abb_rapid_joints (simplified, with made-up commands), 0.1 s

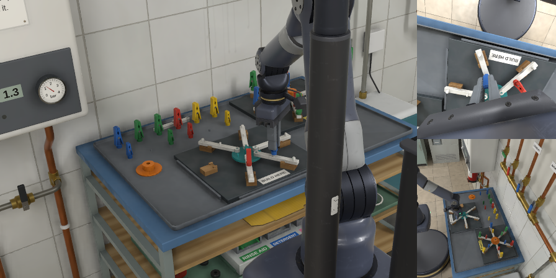R joints 17 22 102 0 56 -47, 415 -108 78, -1 0 -100, -50 86 0, 11. Torso joints 491. Base. Camera -599 648 772, 77 -43 -47, -51 -86 -6
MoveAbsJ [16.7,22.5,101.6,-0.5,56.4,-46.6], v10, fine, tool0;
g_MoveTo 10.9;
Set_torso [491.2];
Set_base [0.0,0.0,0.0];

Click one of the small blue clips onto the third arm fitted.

MoveAbsJ [16.6,23.1,101.9,-0.5,55.5,-46.6], v40, fine, tool0;
g_MoveTo 0.0;
